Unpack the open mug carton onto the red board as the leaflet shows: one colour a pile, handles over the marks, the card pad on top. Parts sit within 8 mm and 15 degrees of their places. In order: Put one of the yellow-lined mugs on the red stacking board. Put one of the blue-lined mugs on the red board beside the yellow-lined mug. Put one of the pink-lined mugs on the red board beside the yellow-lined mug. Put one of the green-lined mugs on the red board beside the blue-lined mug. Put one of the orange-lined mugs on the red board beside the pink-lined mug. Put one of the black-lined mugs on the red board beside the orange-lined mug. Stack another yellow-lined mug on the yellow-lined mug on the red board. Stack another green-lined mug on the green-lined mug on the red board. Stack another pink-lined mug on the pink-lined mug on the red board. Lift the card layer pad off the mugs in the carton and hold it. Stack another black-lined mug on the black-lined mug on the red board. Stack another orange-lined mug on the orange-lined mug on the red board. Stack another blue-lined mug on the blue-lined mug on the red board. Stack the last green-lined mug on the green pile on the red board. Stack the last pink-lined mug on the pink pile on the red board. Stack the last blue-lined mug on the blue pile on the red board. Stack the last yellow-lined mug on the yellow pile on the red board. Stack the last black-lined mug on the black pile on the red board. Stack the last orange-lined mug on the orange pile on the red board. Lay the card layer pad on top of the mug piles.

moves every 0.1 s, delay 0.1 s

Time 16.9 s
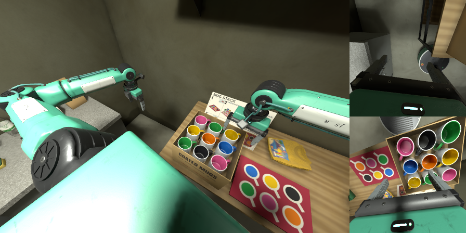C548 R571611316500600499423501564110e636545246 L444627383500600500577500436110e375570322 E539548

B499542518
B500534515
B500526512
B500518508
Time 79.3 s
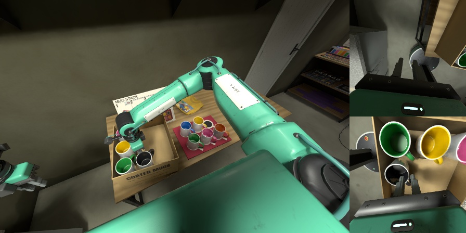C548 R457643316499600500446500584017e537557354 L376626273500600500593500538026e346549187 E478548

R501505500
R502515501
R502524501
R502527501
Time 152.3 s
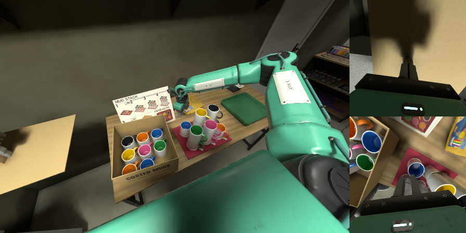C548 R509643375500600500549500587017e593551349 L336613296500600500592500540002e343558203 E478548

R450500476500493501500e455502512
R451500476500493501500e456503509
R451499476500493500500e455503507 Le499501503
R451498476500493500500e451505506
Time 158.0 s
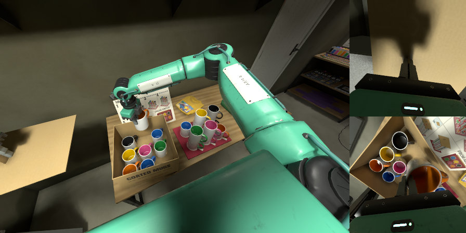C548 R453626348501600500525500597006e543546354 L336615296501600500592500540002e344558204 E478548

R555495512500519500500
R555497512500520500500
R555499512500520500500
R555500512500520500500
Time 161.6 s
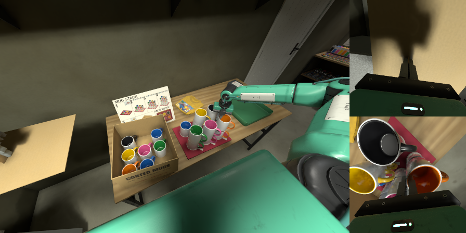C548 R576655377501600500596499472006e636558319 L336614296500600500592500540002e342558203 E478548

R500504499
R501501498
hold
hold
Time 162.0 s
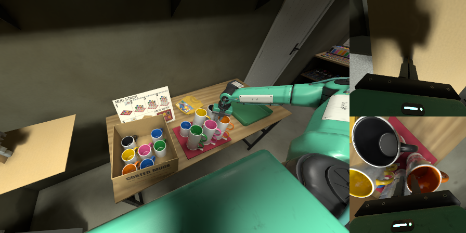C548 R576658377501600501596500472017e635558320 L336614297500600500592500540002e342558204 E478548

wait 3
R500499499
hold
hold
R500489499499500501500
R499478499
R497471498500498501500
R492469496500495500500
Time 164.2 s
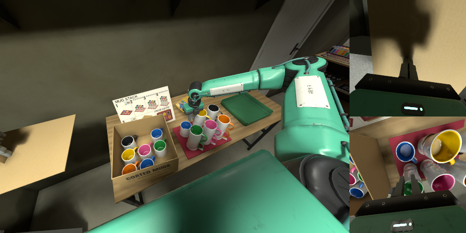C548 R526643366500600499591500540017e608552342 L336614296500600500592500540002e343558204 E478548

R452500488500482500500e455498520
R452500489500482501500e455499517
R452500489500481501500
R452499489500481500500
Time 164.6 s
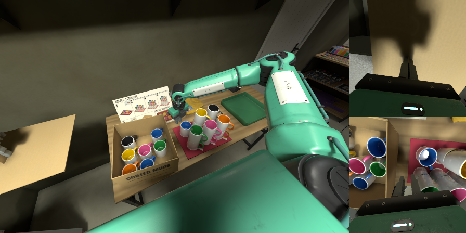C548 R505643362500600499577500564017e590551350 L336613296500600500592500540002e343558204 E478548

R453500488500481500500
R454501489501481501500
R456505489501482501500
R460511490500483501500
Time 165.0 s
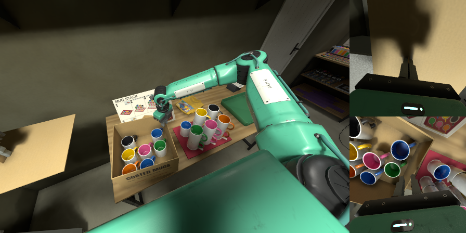C548 R485643358501600500556500583017e571553355 L336613296500600500592500540002e343558203 E478548

R469523493500483500500
R479533495500483500500e470520500 Le499500503
R490539497500483501500e479522499
R497540499500484501500
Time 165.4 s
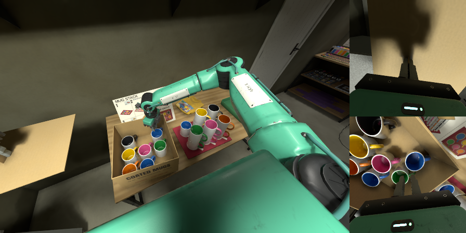C548 R471653355501600499533500594017e555559356 L336613296500600500592500540002e343558204 E478548

R501533499501488501500
R502523499501491501500
R502511500
hold
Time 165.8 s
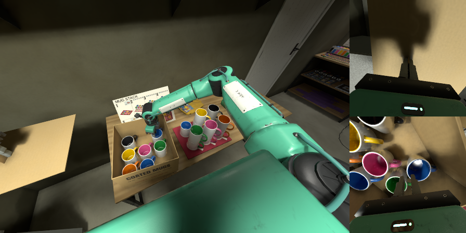C548 R469667354500600500515500599017e551568355 L336614296500600500592500540002e343558203 E478548

R501499499500500500500
hold
R501501499
R502510500
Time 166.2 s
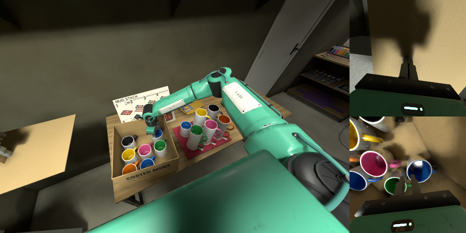C548 R469668354501600500513500599017e551568355 L336614296500600500592500540002e343558204 E478548

R502520500
R502526499
R502527499
R502522499
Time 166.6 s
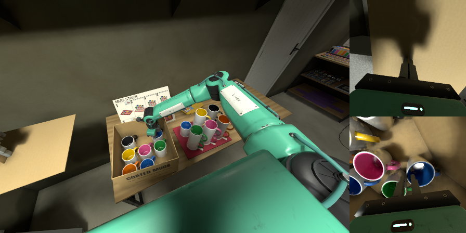C548 R470676355501600500513500599017e550573354 L336614296500600500592500540002e343558204 E478548

R502515499
R501508500
R501502500
hold
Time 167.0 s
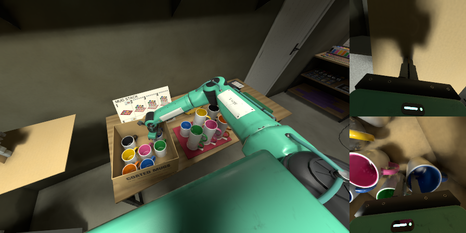C548 R470683354501600500513500599017e548578353 L336614296500600500592500540002e343558203 E478548

R501499499501500501483
hold
R502499499500500500500
hold
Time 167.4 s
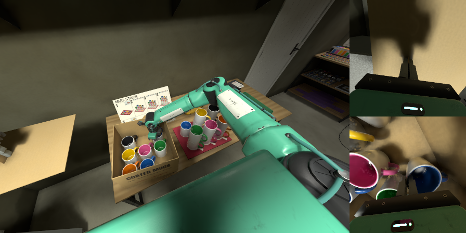C548 R470683355500600500513500599006e549578353 L336614296500600500592500540002e343558204 E478548

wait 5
R502499500
hold
hold
R502489499
R502479499
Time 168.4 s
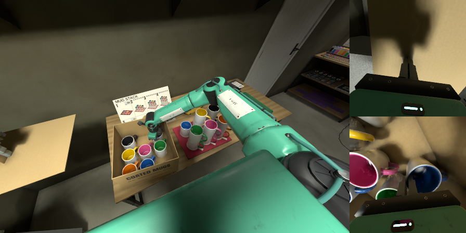C548 R470683355500600500513500599006e549578353 L336614296500600500592500540002e343558204 E478548

R501465500e504478504
R501456500e506473504
R501448500e508470504
R501445499e509468503
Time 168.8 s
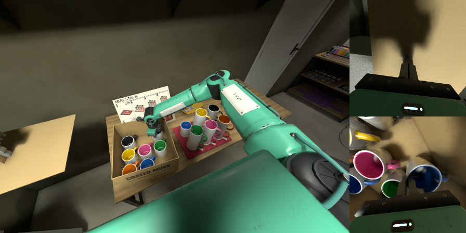C548 R470671354500600500513500599006e551570355 L336614296500600500592500540002e343558203 E478548

R501444499e509469502
R501443499e507469500
R502445500e507471500 Le499497503
R502449499e508476499
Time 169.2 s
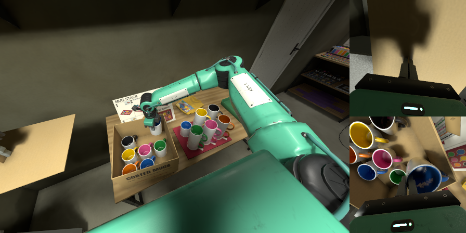C548 R470647354500600500513500599006e556555356 L336613296500600500592500540002e343558203 E478548

R501457500500502500500e503477498
R503469499500506500500 Le499502503
R506474503500512500500
R511480506500517500500
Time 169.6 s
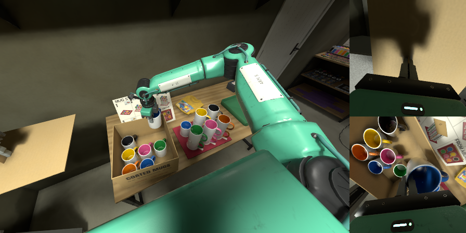C548 R470630355500600499517501598006e559546355 L336613296500600500592500540002e343558203 E478548

R516487508500519500500
R518488510501519500500
R519491510501519500500
R520494510501519500500
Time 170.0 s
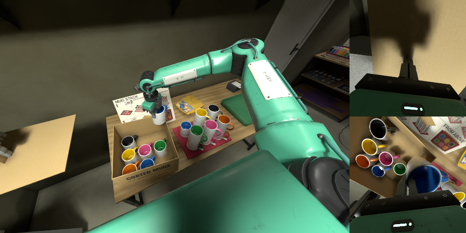C548 R475624358500600499543501590006e565543354 L336614296500600500592500540002e343559203 E478548

R520495511500519500500
R520495511500518500500
R519496511501518500500
R520497511501519500500
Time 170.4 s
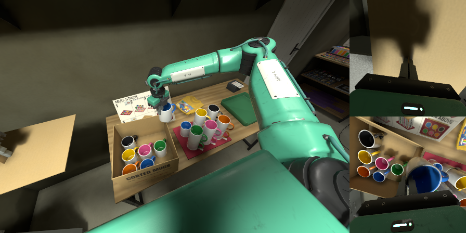C548 R483623363500600499566501575006e573542353 L336614296500600500592500540002e343559203 E478548

R520498511500519500500
R520499511500519500500
R520499511501519499500
R520498511501519499500
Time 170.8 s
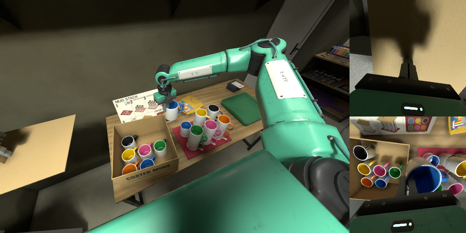C548 R491623368499600500584501554006e580542352 L336614296500600500592500540002e343559203 E478548

R520498511500519500500
R520498511500519500500e513498496
R520498511500519500500e512497496
R520498511500519500500
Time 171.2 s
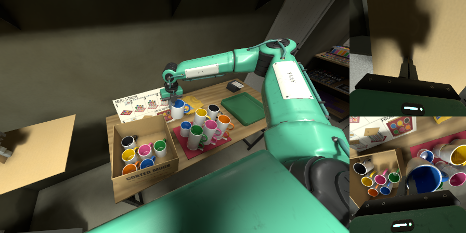C548 R499623373500600500596500528006e586542350 L336614296500600500592500540002e343559203 E478548

R520498511500518499500
R520498511500518499500
R520498511501519500500
R519499510501519500500
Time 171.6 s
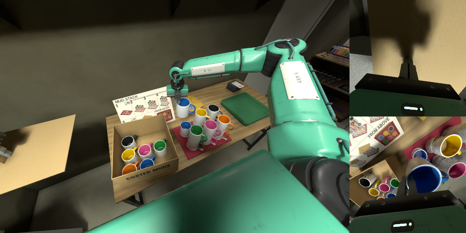C548 R507622378500600500600500500006e592541348 L336614296500600500592500540002e343559203 E478548

R518498509500518499500
R516498508500515499500
R511498505500509500500
hold
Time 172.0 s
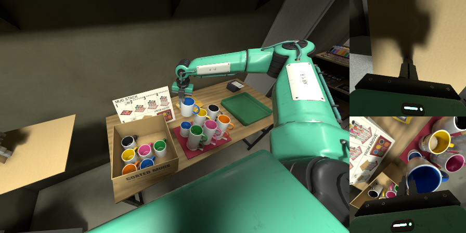C548 R514622382500600500597500474006e596542347 L336614296500600500592500540002e343559203 E478548

hold
hold
hold
hold
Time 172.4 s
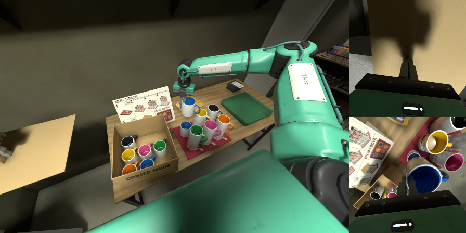C548 R515622383500600500596500472006e597542346 L336614296500600500592500540002e343559203 E478548

R501499499
hold
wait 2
R502507499500501500500
R503517499e495506503
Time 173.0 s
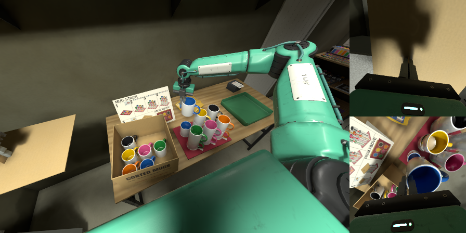C548 R514623383500600500596500472006e597542346 L336614296500600500592500540002e343559203 E478548

R505529499499501499500e494510504
R504536499e493515505
R503542499500501500500e491519506
R502543499e490520506
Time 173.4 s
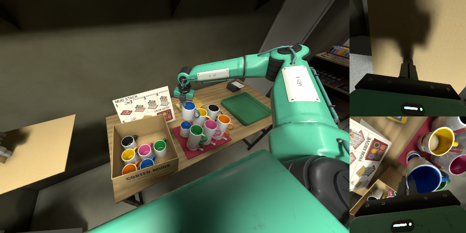C548 R516634383500600499596500471006e596546348 L336614296500600500592500540002e343558203 E478548

R502539499500501499500e488518506
R501532499500501499500
R501522499
R501514499
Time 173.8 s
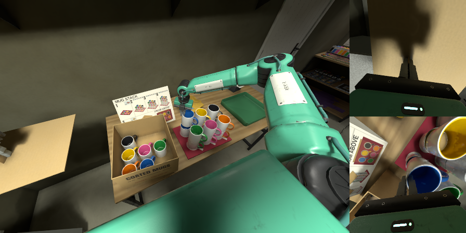C548 R516651383500600500595500469006e592554350 L336613296500600500592500540002e343558203 E478548

R501509498
R501507499500500500511
hold
R501501499
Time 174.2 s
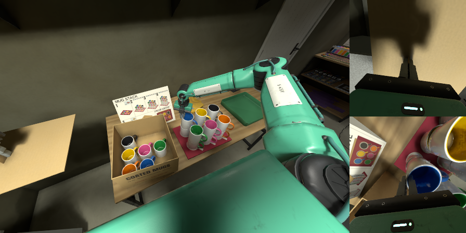C548 R516656383500600500595500469006e591557350 L336613296500600500592500540002e343558203 E478548

R501500499
hold
hold
R502488499
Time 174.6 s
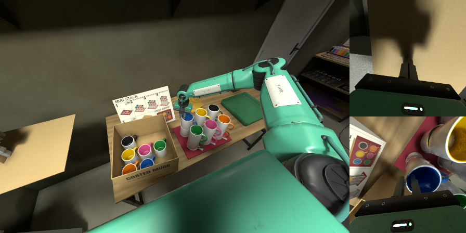C548 R516657383500600500595500469017e591557350 L336613296500600500592500540002e343558203 E478548

R501477499
R499470497500497501500
R497471493500493500500
R492477486500487500500
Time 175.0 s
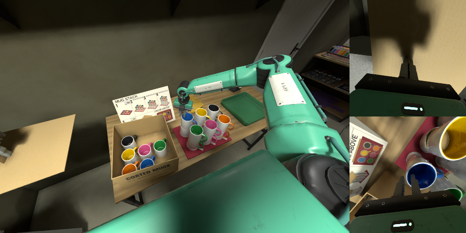C548 R516651383500600500595500470017e593554349 L336613296500600500592500540002e343558203 E478548

R487485479500483500500e493491502
R484491476500481500500e490492503
R483495475500480500500
R484498474500480500500
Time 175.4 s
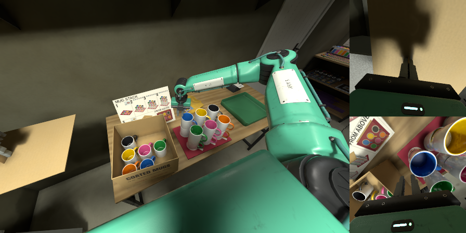C548 R510643375500600500600500493017e592549350 L336614296500600500592500540002e343559204 E478548

R484499474500481500500
R483500474500481500500
R483501475500481500500
R483500474500481500500
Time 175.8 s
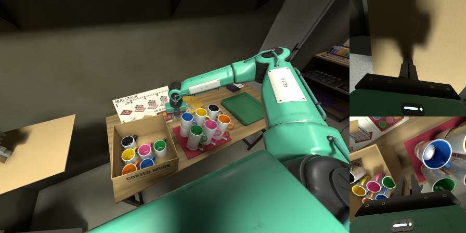C548 R504642366500600500598500518017e587549351 L336613296500600500592500540002e343558204 E478548

R484500474500481500500
R484500475500480500500
R484500475500480500500e479497504
R483500475500481501500
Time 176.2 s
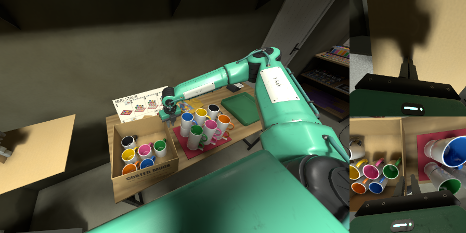C548 R495643354500600500587500549017e580549353 L336614296500600500592500540002e343558204 E478548

R483500474500481501500
R484500474500481500500
R484501474500481500500
R484505475500481500500
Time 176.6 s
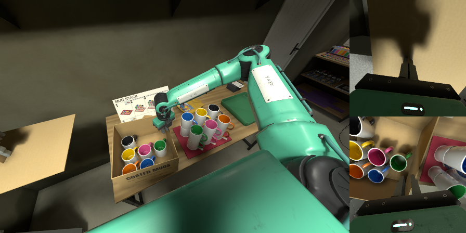C548 R488643343500600500570500572017e572548354 L336613296500600500592500540002e343558204 E478548

R485509477500481500500
R487515480500481500500
R490521483500480500500
R494525489500480500500e481514501
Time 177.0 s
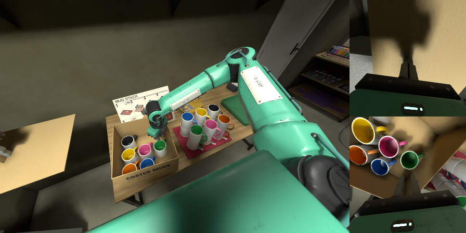C548 R481647334500600500547500588017e562551356 L336613296500600500592500540002e343558204 E478548

R497528494500481501500e487514501
R500529497500481501500
R501530498500481500500
R501526499500483500500
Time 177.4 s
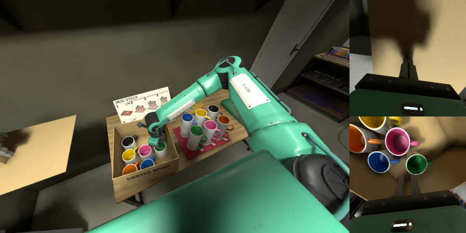C548 R479661331500600500519500598017e556559356 L336615296500600500592500540002e343559204 E478548

R501520500500487500500
R501511499500492500500
R502504499
hold
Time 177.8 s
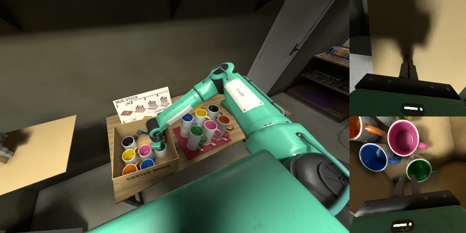C548 R479669331501600500500500600017e553564355 L336615296500600500592500540002e343559204 E478548

hold
hold
hold
R501509500
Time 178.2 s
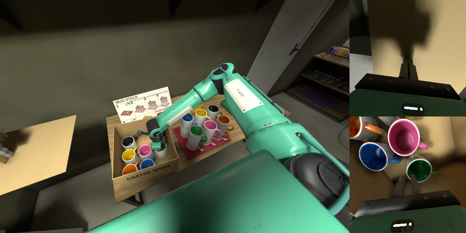C548 R479670331501600500499500600017e553564356 L336615296500600500592500540002e343559204 E478548

R501520500501500501500
R501527500
R501527500
R501522499
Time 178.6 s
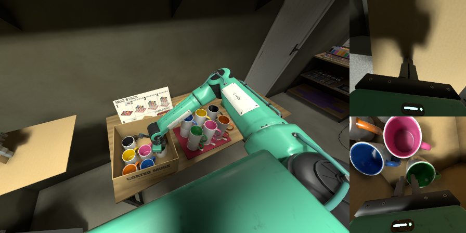C548 R479677331500600500499500600017e552569355 L336615296500600500592500540002e343559204 E478548

R501515499
R501507499
hold
hold
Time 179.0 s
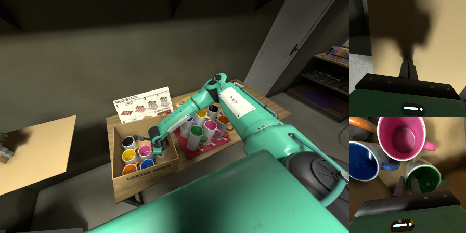C548 R479684331500600500499500600017e551575354 L336615296500600500592500540002e343559204 E478548

R502499500500500500483
hold
R501500500
hold
hold
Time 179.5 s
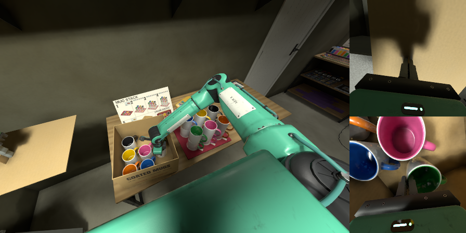C548 R479684331500600500499500600007e551575354 L336615296500600500592500540002e343559204 E478548

hold
R501490499
R501480499e501486502
R501466500e503477503
R501456499e506472503
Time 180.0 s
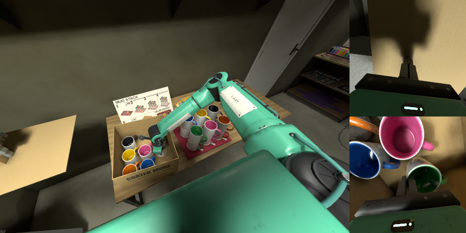C548 R479681331500600500499500600007e551572354 L336615296500600500592500540002e343559203 E478548

R501448499e511468503
R502445499e511466502 Le499501503
R502444499500500500500e510465500
R501443500e511464499
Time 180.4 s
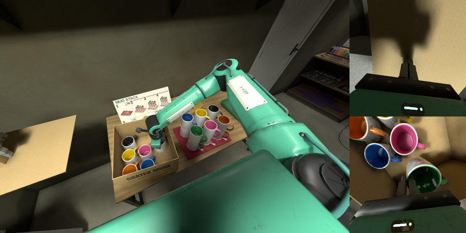C548 R479661331500600500499500600007e556559356 L336615296500600500592500540002e343559204 E478548

R501446499e511468498
R501449499e510472497
R501458499500503500500e508478497
R502466500500507500500e507482497
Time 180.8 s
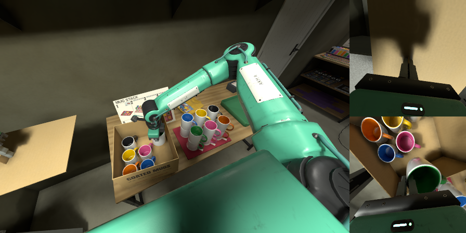C548 R479639331500600500500500600007e560545355 L336615296500600500592500540002e343559204 E478548

R504473501500513500500e507485497
R507476503501517500500e509487497
R512481505501518500500e514489497
R517485507500519501500e518491496
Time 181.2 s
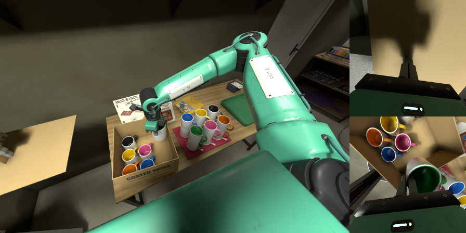C548 R480626331500600500517500599007e564538353 L336615296500600500592500540002e343559204 E478548

R521489509500519500500
R522491510501519500500
R522494509501519500500
R521496509500519500500
